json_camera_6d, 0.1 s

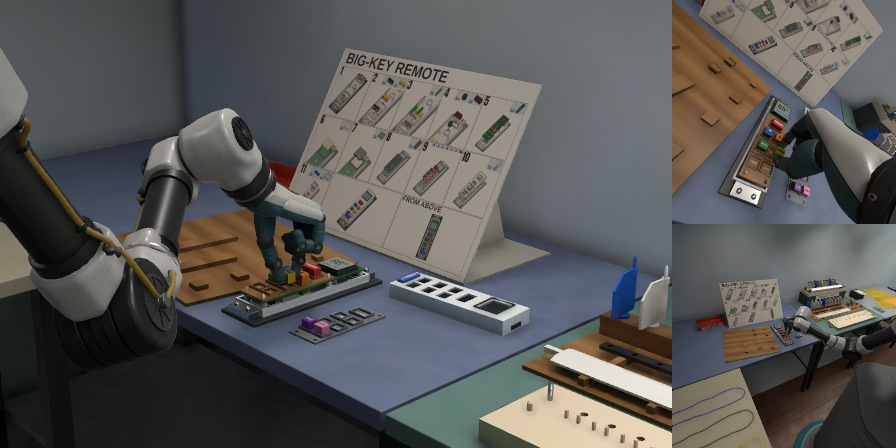R -63 60 1478, 3 94 34, 77 -24 59, 2, tips 15 34 124, 16 59 126, 7 43 71, -10 41 63, -21 39 57. Base. Camera 582, -1 -95 -32
{"arm": {"position": [-0.063, 0.060, 1.478], "rotation": [-0.636, -0.245, 0.732, 0.771, -0.239, 0.590], "gripper": 0.002, "thumb": [0.015, 0.034, 0.124], "index": [0.016, 0.059, 0.126], "middle": [0.007, 0.043, 0.071], "ring": [-0.010, 0.041, 0.063], "little": [-0.021, 0.039, 0.057]}, "base": [0.000, 0.000, 0.000]}

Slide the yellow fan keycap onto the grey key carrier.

{"arm": {"position": [-0.045, 0.066, 1.460], "rotation": [-0.642, -0.247, 0.726, 0.766, -0.159, 0.623], "gripper": 0.000, "thumb": [0.015, 0.038, 0.123], "index": [0.016, 0.057, 0.125], "middle": [0.007, 0.043, 0.070], "ring": [-0.010, 0.041, 0.062], "little": [-0.021, 0.039, 0.057]}, "base": [0.000, 0.000, 0.000]}
